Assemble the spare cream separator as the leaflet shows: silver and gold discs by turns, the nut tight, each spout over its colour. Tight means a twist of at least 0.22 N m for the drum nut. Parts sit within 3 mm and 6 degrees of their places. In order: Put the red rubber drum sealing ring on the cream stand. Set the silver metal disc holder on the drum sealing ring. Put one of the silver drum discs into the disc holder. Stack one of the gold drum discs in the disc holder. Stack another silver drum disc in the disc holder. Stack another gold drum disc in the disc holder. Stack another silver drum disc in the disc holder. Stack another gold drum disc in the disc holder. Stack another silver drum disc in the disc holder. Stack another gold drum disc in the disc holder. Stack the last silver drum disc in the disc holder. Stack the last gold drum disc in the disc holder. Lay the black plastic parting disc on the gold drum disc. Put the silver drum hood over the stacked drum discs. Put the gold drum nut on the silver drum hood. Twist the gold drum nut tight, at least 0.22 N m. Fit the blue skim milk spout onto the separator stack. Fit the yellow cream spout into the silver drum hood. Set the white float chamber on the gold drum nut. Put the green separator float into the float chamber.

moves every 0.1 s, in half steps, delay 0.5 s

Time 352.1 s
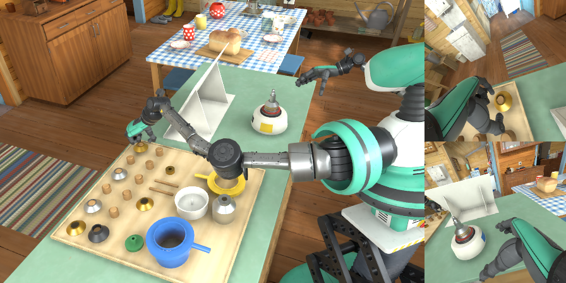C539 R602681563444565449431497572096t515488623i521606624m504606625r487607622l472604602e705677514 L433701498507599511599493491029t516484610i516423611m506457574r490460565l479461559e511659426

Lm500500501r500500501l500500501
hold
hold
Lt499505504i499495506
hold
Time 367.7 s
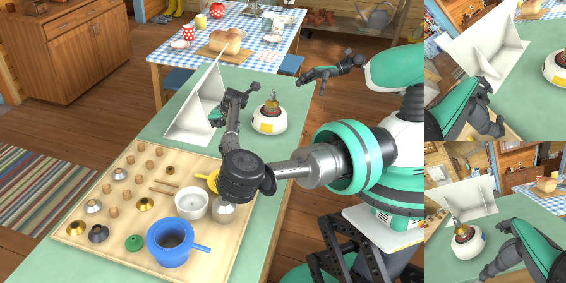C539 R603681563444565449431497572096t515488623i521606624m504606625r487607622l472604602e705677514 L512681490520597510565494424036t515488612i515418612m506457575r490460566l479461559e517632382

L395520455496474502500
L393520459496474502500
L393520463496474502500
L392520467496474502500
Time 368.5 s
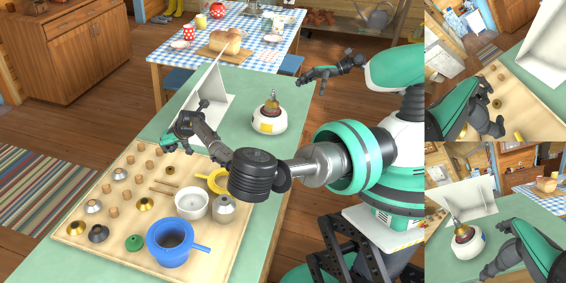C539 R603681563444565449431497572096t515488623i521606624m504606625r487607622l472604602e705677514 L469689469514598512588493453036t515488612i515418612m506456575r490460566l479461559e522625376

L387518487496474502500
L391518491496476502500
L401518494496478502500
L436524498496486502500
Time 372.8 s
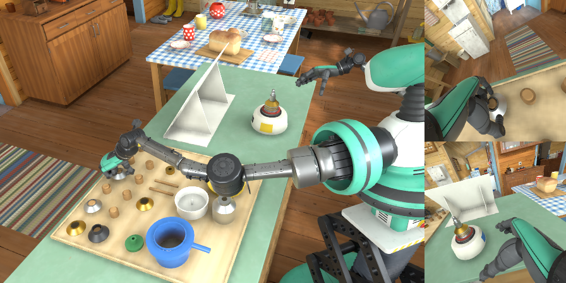C539 R603681563444565449431497572096t515488623i521606624m504606625r487607622l472604602e705677514 L417710464508599511599493491032t515487611i516424607m507456568r490459561l478460555e510660411

L500498500t501484497i502513495m500500499r500500498
L502496500
L502494500t500483497i502515495m500500499l501499499
L500490498t500482496m500500499
L500492498
Lt501480495i503516494m500500499r499499499l500500499
hold
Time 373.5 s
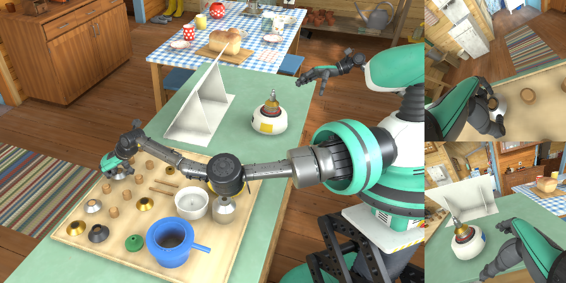C539 R603681563444565449431497572096t515488623i521606624m504606625r487607622l472604602e705677514 L417710464508599511599493491032t516487611i516424607m507455566r490459559l478460553e510660411

L500498500t500479495i503518493m500500499r500499499
hold
L500490500
L502474500
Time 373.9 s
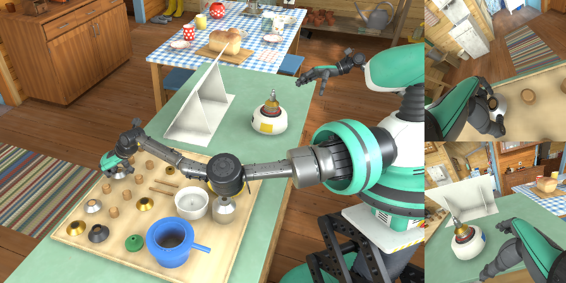C539 R603681563444565449431497572096t515488623i521606624m504606625r487607622l472604602e705677514 L417709464508599511599493491032t516487611i516424607m507455565r490458558l479459553e510659410

L512458501500502500500t500478495m500499499r499500499l500499499e497478480
L528452502500506500500
L556454502500512500500
L586466504500518500500t502492493i501505500
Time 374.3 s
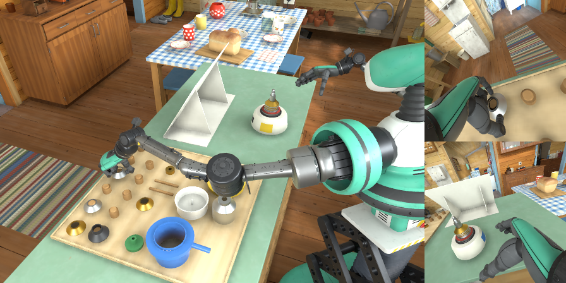C539 R602681563444565449431497572096t515488623i521606624m504606625r487607622l472604602e705677514 L417709464508599511599493491032t516487611i516424607m507455564r490457557l478459552e510659410

L609474509500522498500t500512500i497486507m500501508r501502507l501502506
L617478512500524496500t500514501
L615478516500524496500m499500507e527422446
L614480521500526496500m499501505e527442456
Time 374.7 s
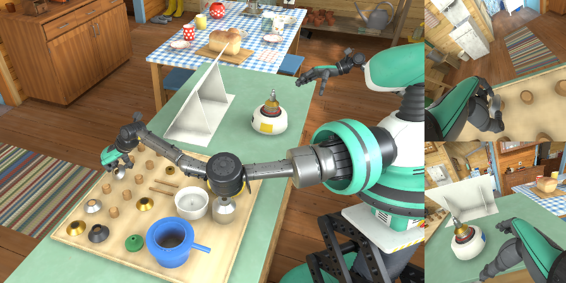C539 R602681563444565449431497572096t515488623i521606624m504606625r487607622l472604602e705677514 L420702464508599511599493490011t516472608i519438602m507455563r490457556l478458551e510656406

L614480525500526496500r500500502l500500502
L612476527500526496500m500501502
L610476531500526496500r500500502
L609476535500526496500l500501501
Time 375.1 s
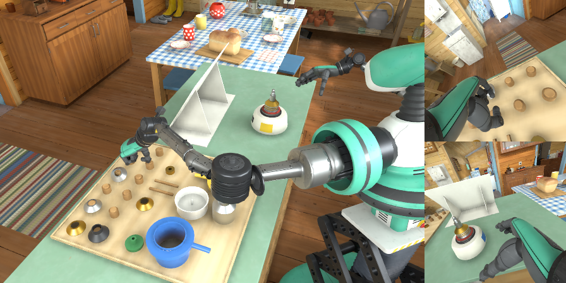C539 R602681563444565449431497572096t515488623i521606624m504606625r487607622l472604602e705677514 L440696466508599509597494476016t517474606i517431607m507456569r490459562l479460555e513639389

L607476539500526496500
L605476543500526498500
L605478547500526498500
L604476551500526498500
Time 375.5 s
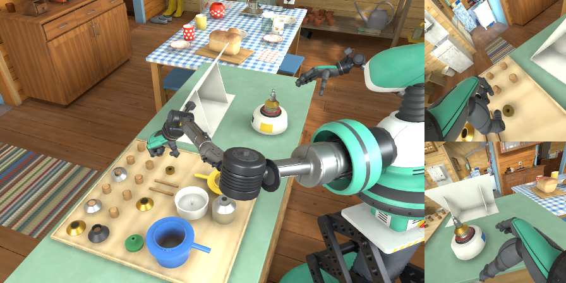C539 R603681563444565449431497572096t515488623i521606624m504606625r487607622l472604602e705677515 L463692470511599507591493459021t517479606i516427608m506457574r490459564l479460558e518628381

L600476554500526498500
L596478558498528498500
L594478562498528498500
L592478564500526498500
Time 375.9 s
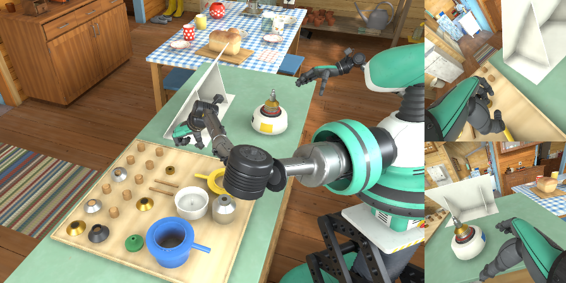C539 R603681563444565449431497572096t515488623i521606624m504606625r487607622l472604602e705677515 L485687477513599504582492444022t517479606i516427608m506457574r490459565l478461559e520626379

L591478568500524498500e468624598
L587478572500524498500
L585476577500526500500
L585480577498526500500
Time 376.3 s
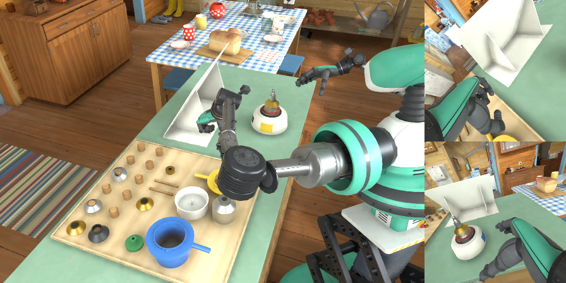C539 R603681563444565449431497572096t515488623i521606624m504606625r487607622l472604602e705677515 L506682487513599501570491429022t517479606i516427608m506457574r490459565l478461559e516632384

L583478581498526500500
L580478583500526500500
L576478585500524500500
L574480585500524500500
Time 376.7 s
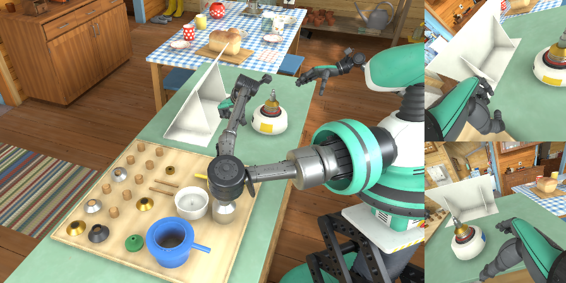C539 R602681563444565449431497572096t515488623i521606624m504606625r487607622l472604602e705677514 L524677501514599498556490418022t517479606i516427608m506457574r490459565l478461559e510655403

L572480589500524500500
L566480592502524500500
L556488583496520498500
L540504563488514497500
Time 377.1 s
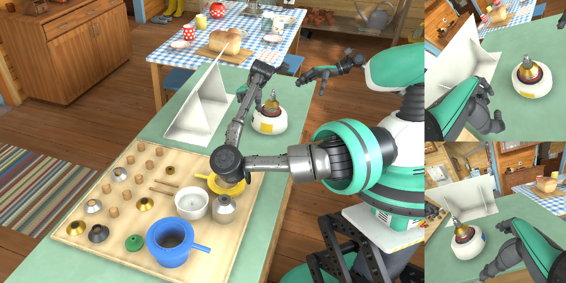C539 R602681563444565449431497572096t515488623i521606624m504606625r487607622l472604602e705677514 L541673517513599494540489409022t517479606i516427608m506457574r490459565l478461559e514666430

L525522538480508495500
L509536517474504494500
L500542504472500494500
L498538500474498494500
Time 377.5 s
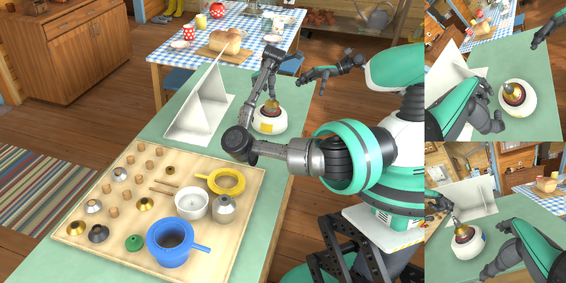C539 R603681563444565449431497572096t515488623i521606624m504606625r487607622l472604602e705677514 L556669535512599491524488404022t517479606i516427608m506457574r490459565l478461559e524664452

L498528500480500495500
L500516500488500499500
L500506500494500500500
hold
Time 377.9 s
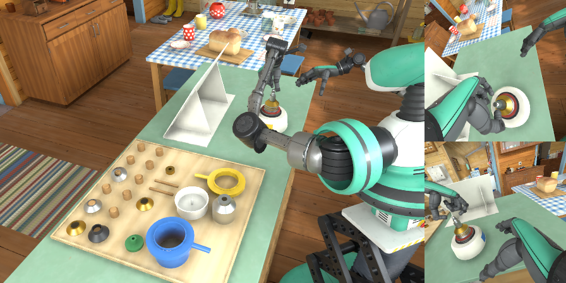C539 R603681563444565449431497572096t515488623i521606624m504606625r487607622l472604602e705677514 L562672544514596476516474405022t517479606i516427608m506457574r490459565l478461559e532661463

hold
hold
L500480498t499506501i499495500e496486500
L500456498t498511507i498489507e496470506
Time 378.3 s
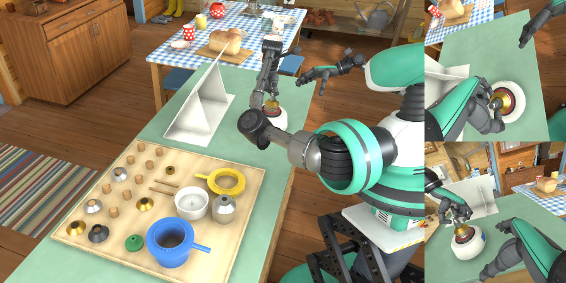C539 R603681563444565449431497572096t515488623i521606624m504606625r487607622l472604602e705677514 L562678544516591461515459410022t517479606i516427608m506457574r490459565l478461559e536661467

L500428500t499514513i499488514e497444508
L500420498500496500500t499511513e492428503
L489440483504484500500t499506508i501497506e473444480
L478478463506472500500i500498502e453480457
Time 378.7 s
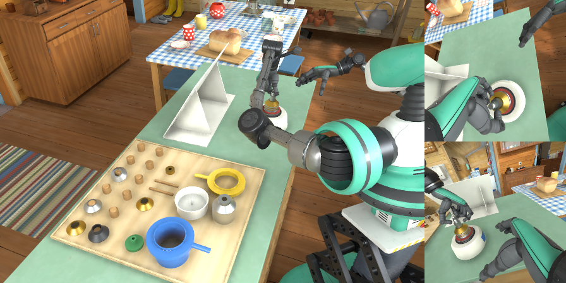C539 R603681563444565449431497572096t515488623i521606624m504606625r487607622l472604602e705677514 L562678544516590460515458411022t517479606i516427608m506457574r490459565l478461559e536660467

L469506452508464501500t499500501e446508445
L463516448506462502500t501500500e450518443
L457518449506462502500
L452518447506462504500t500500499
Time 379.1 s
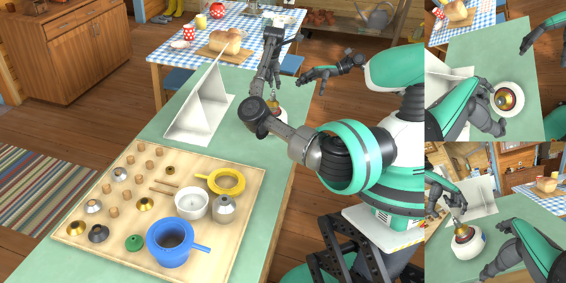C539 R603681563444565449431497572096t515488623i521606624m504606625r487607622l472604602e705677514 L562664543517591461517458411044t515494620i515414621m506457574r490459565l478461559e535650468

L444518446506460504500t499500500
L438518444504460504500
L430518442504462504500t499500500
L426518441504462506500
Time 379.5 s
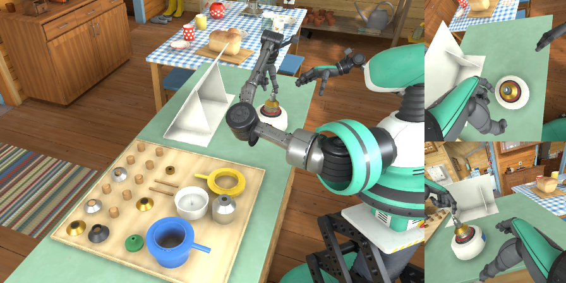C539 R602681563444565449431497572096t515488623i521606624m504606625r487607622l472604602e705677515 L556666534525593471539463416045t515494622i515412623m506457574r490459565l478461559e525649458

L418518439504462506500
L412516440504462506500
L408518438502462506500e482488413
L404516438503462508500e488482415
